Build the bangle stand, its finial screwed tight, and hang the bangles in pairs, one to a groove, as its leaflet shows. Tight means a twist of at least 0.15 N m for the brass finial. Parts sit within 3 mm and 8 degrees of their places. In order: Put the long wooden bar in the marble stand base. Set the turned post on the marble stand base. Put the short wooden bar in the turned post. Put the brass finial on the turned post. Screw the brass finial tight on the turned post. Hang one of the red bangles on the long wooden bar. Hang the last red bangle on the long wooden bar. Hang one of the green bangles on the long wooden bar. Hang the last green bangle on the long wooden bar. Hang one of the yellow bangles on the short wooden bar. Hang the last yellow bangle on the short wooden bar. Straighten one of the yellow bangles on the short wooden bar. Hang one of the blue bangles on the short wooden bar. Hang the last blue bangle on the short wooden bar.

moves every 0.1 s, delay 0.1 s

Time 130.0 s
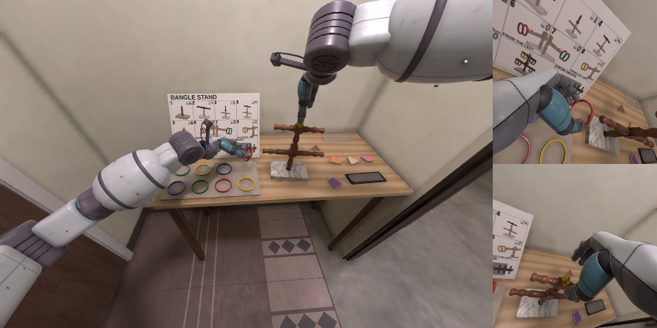C545 R544559380506599515539484591068t521514653i534602654m509602654e629495287 L494609385590544506524465409046t521478653i534413654m508410654e366602283

L514498501499497485500e510518491
L511498500500497489500
L506499500500498493500
hold
hold
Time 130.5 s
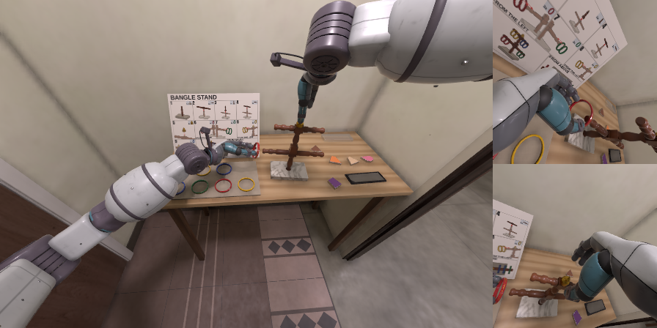C545 R544560380506599514539484591068t521514653i534602654m509602654e629495287 L501608386597521510518459411046t521478653i534413654m508410654e371611278

hold
L509503499501503497500
L518506498501505493500
L522507499500506492500
L523507500500507491500
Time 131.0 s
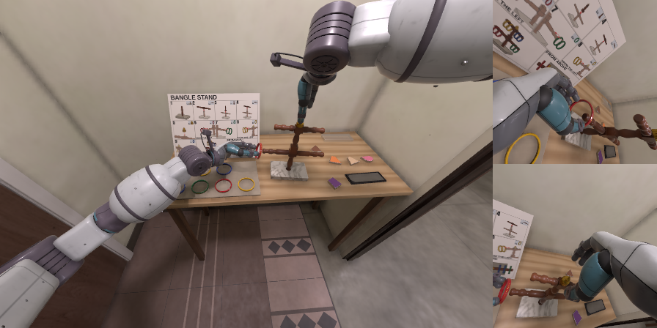C545 R544559380506599515539484591068t521514653i534602654m509602654e629495288 L505608385599516507513458410046t521478653i534413654m508410654e373613279

L523506500500507491500
L522506500500506491500
L520505501500505492500e508496512
L516506501500505494500e507496511
L509508500500503497500e505500505
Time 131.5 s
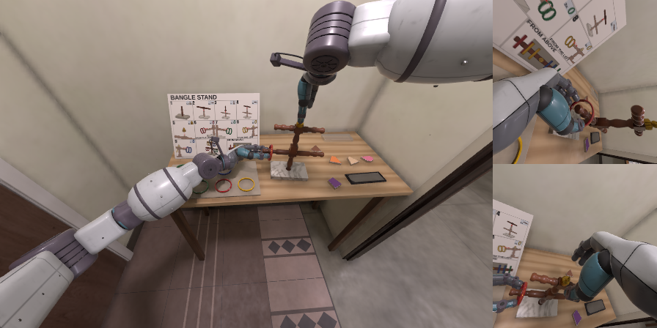C545 R544560380506599514539484591068t521514653i534602654m509602654e629495287 L517611385600499494495458409045t521478653i534413654m508411654e379613285

L503509500i499503500e502502501
L500506500t501493499i499500500m500502499
Lt500499500i500494501m501496500
Lt500504500i500490500m501492500
Lt500506500i501491500m501492500
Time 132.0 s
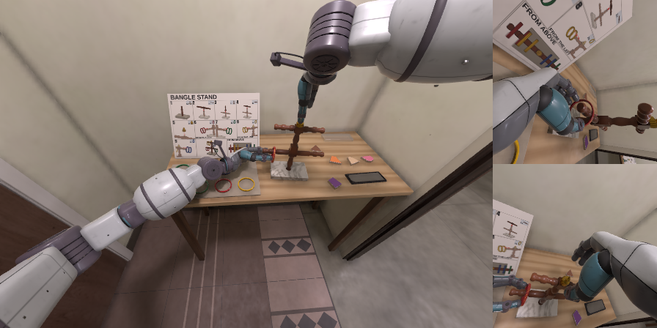C545 R544559380506599515539484591068t521514653i534602654m509602654e629495287 L520614384600497492491458410046t522477653i533411654m509410654e380613286

Lt500505500
Li500498500m500498500
hold
hold
hold
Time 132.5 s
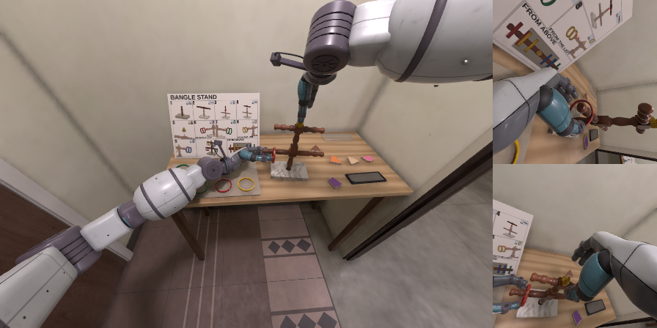C545 R544559380506599514539484591068t521514653i534602654m509602654e629495287 L520614384600497492491458410059t521482653i534403654m509402654e380613286

hold
hold
L490500501t500501500i500499500m500499500
L480499501t500504500i500495500m500496500
L475498501500499501500
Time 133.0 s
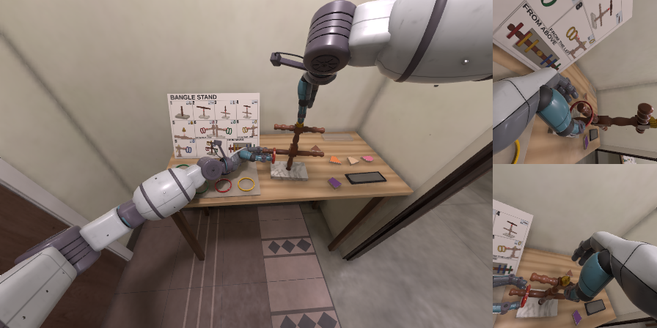C545 R544559380506599514539484591068t521514653i534602654m509602654e629495287 L518614384600497492491458410060t521482653i533402654m509402654e379612285

L477497500500497503500i500497500
L480495499500495506500t500502500
L483493498500492509500e494506486
L483492497500490511500e500514483
L481493497500490513500
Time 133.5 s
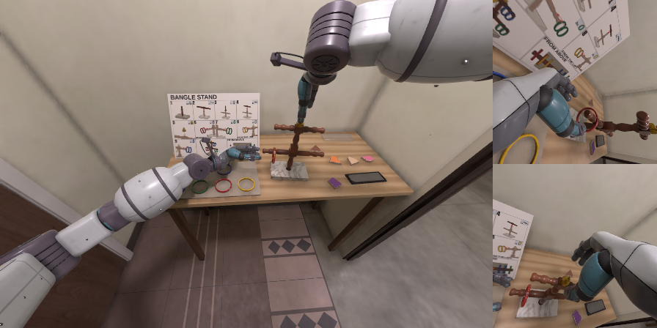C545 R544559380506599514539484591068t521514653i534602654m509602654e629495287 L506612385600505500502458409068t521486653i534398654m509398654e371610280

L481492496503494515500
L483495494505500516500
L486496493506506516500
L489498491506510515500
L491499491506511515500
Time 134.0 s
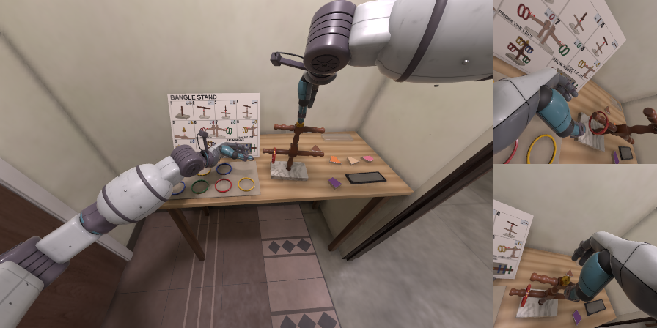C545 R544559380506599515539484591068t521514653i534602654m509602654e629495287 L496610382594532507518467407068t521486653i534398654m509398654e366607277

L491499491507511515500
L491498491507511514500
L491498491506511514500
L491498491506511514500
L492498492506511514500e491477508
